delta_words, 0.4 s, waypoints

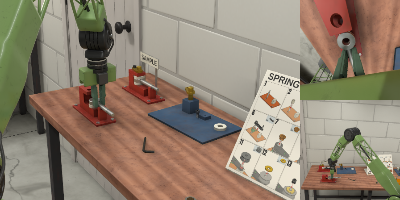R -170 621 1533, 0 100 1, 86 0 51, 14. Base. Camera 666, 0 36 93, 100 0 0

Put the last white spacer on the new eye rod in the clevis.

R open 36 B500500500
